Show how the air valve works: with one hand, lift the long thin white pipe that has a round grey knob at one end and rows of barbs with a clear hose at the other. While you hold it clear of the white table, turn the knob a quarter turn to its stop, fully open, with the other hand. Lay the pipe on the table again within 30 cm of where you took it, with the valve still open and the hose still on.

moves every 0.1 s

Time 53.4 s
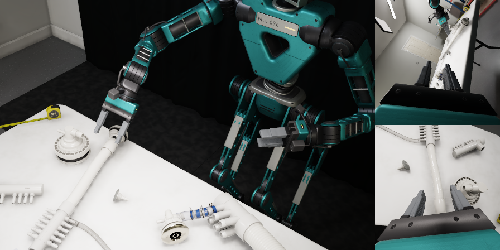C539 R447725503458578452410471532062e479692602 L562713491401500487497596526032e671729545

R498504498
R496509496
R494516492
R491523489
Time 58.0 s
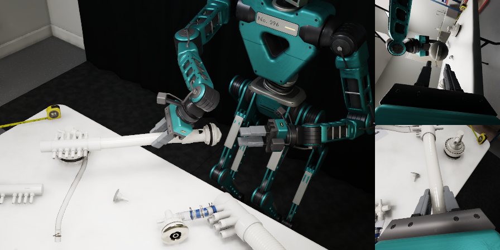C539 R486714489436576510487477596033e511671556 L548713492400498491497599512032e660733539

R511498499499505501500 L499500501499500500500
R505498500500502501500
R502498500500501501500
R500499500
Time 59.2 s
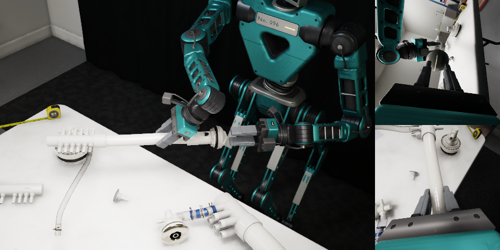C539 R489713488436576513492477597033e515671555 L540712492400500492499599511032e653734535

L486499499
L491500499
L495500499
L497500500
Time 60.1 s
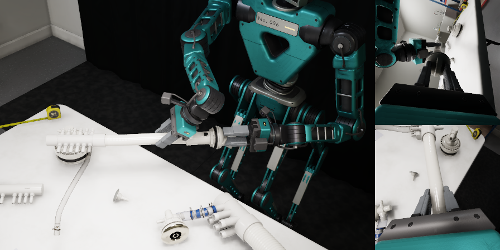C539 R488713489436576513493477597033e515671555 L535712491400500492499599511032e649735534

L501500500499500499468
L502500500
L502500500500500500500
hold
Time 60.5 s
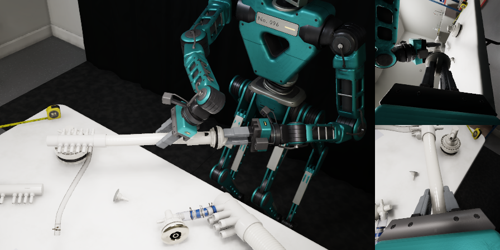C539 R489713488436576513492477597033e515671555 L536712491400500492499599510015e649735534

hold
hold
L500499500
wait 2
L500499500508500501500
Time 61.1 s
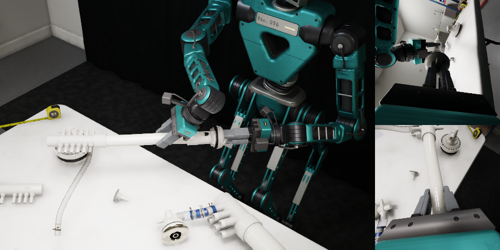C539 R489713488437576513492477597033e515671555 L536712491400500492500599510012e649735534

L500499500518500502500
L500499500531499504500
L500500500542499505500
L500500500549499505500
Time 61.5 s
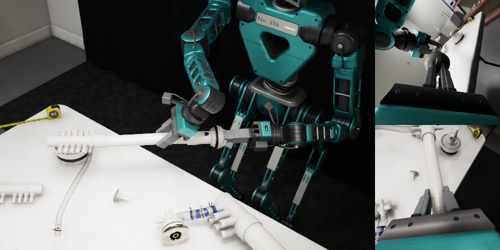C539 R489713488437576513492477597033e515671555 L536712491400500492496585552012e646737538

L500500500552499505500
L500500500552499505500
L500500500549499505500
L500500500541499504500
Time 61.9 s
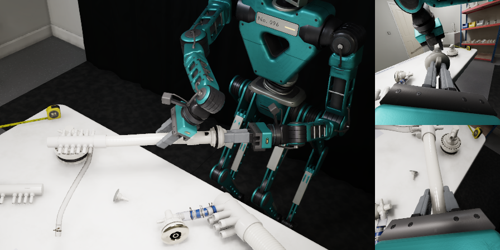C539 R489713488437577513492477597033e515671555 L536712491400500492493525597012e639738545

L500500500533499503500
R500498500499501503500 L500500499525500502500
L500500499517500501500
L500500500509499500500
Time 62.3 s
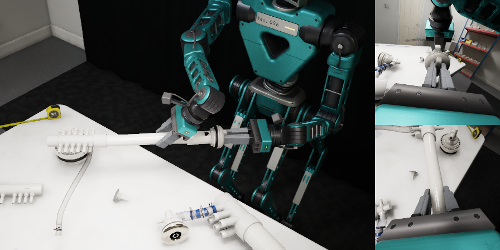C539 R489713489437576514493476597033e516671554 L536712491400499493493487599012e635739548

hold
hold
hold
hold
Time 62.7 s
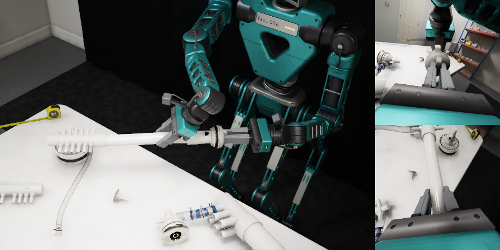C539 R489713489437576515493475596033e516670554 L536712492400499493493486599012e635739548

hold
hold
L499501499504499500540
L499501499504499499540
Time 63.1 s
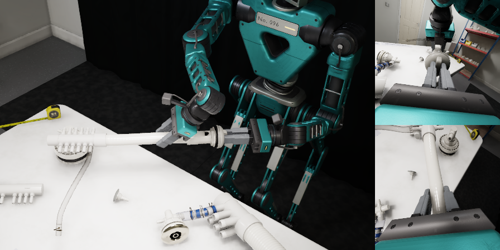C539 R489713489437576515493475597033e516670554 L536712491400499493493485599014e635739548

L500500499503499499540
L500499501502500500540
L500500501501500500540
L500501500501500500540
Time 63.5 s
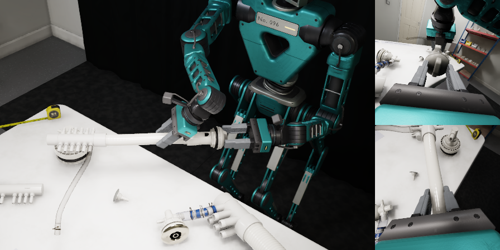C539 R489713488436576513493478597033e515671555 L536712491400500492492483598050e635739548

R500499500 L500500500500500500540
L500500500500499500540
hold
hold
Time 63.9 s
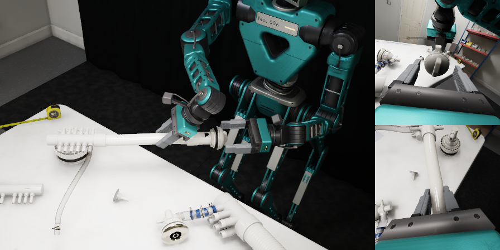C539 R489713488436576513493478597033e515671555 L536712491400500491492483598086e634739549

hold
R500499500500500500500
hold
hold
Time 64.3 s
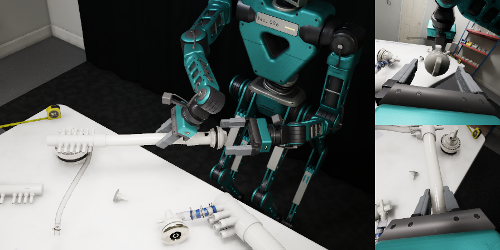C539 R489713488436576513493478597033e515671555 L535712491400500491492483598094e634739549

L503500501
L508500501
R498499500500499501500 L518499502
R495499500500496501500 L530499503
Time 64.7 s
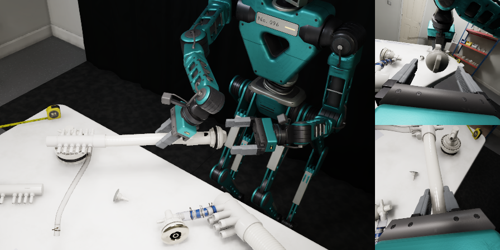C539 R488714488436576512491477597033e515671555 L541712492400500491491483598094e638739550

R488499500500493501500 L537500504
R479500500501489501500 L537500504
R473501501501485501500 L531500503
R470501502501483501500 L521499502
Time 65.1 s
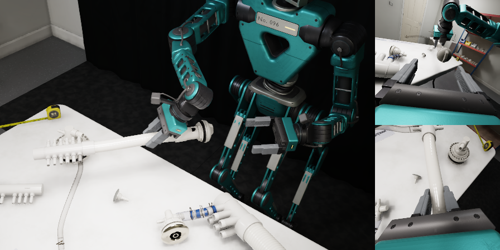C539 R478714489435576500472476593033e505672560 L556712493400500491491483598094e650737554

R469501502501483501500 L511499501
R469501501501483501500e473497521 L505500500
R470501501501482501500
R470500501501482501500
